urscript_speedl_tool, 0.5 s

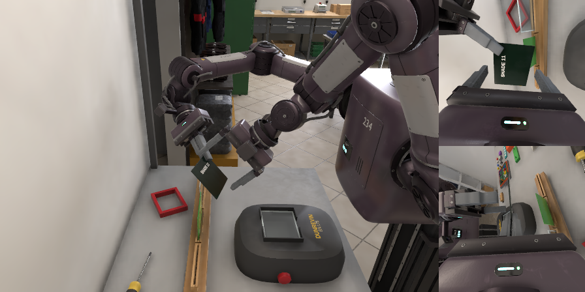R -29 422 690, 43 51 -75, -70 71 8, 2. L 8 417 637, -70 71 9, 67 69 -28, 104. Base. Camera 666, 1 49 87, 100 -1 0

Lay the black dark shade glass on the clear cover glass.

speedl(in_tool([0.000, 0.000, 0.000, 0.00, 0.00, 0.00]), a=5) # right
rq_move(255) # right
speedl(in_tool([0.000, 0.001, 0.025, 0.00, 0.00, 0.00]), a=5) # left
rq_move(14) # left
set_base([0.000, 0.000, 0.000])
